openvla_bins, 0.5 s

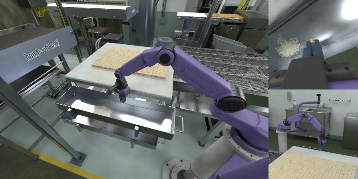R -76 71 744, 0 73 68, 81 40 -43, 9. Camera 1432, 0 -73 -68

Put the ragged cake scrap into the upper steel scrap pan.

125 193 176 128 128 128 25
